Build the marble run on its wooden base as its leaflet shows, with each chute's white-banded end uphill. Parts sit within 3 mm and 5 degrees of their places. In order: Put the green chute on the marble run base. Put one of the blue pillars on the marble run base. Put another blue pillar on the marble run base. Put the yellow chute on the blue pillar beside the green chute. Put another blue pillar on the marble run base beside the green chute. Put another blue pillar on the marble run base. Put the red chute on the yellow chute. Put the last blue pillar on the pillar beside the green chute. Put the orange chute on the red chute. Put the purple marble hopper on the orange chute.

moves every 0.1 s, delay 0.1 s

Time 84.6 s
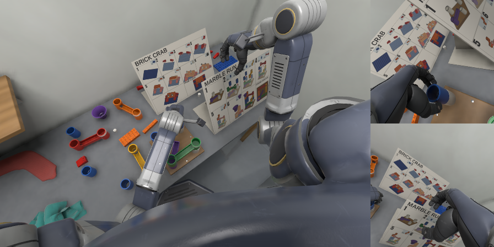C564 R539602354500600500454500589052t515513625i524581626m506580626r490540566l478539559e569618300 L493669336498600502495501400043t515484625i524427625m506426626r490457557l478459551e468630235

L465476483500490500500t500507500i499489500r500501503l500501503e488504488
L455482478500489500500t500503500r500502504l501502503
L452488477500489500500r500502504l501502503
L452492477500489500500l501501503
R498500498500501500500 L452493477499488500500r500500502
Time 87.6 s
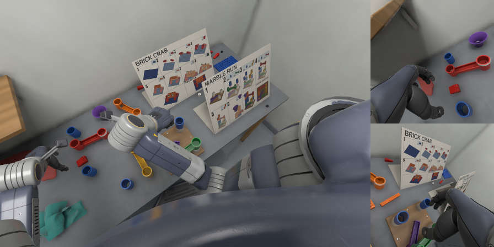C564 R477638313501600500539500592052t515513625i524581626m506580626r490540566l478539559e524629260 L382655285499600500578500437064t515493625i523414626m507414626r490460566l479461559e421618192

R467531476500515500500e475489489 L456508479500489500500
R469533478500515501500 L462510481500490500500
R471536480500516501500 L475512487500493501500
R474539482500516501500 L488513493500496501500
R480541485500515501500 L496508497
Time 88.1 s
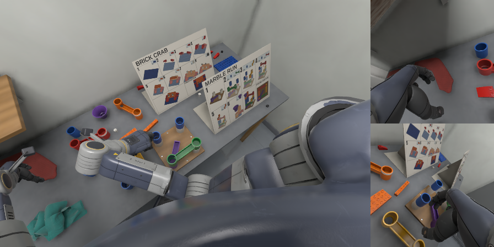C564 R456658299501600500566499575052t515513625i524581626m506580626r490540566l478539559e511623254 L358660273500600500589499455064t515493625i523414626m507414626r490460566l479461559e419617193

R487540490500513501500
R494532494500509501500
R499522497499506500500
R501510499
hold
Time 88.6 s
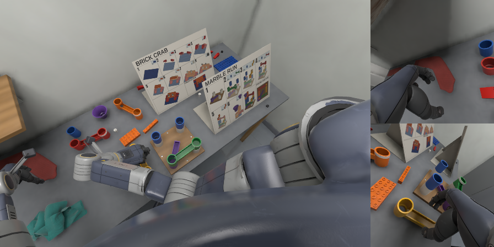C564 R449676294501600500581499559052t515513625i524581626m506580626r490540566l478539559e501617255 L357662273500600500590500456064t515493625i523414626m507414626r490460566l479461559e420618193

hold
R501500499
hold
L502499500
L503498500
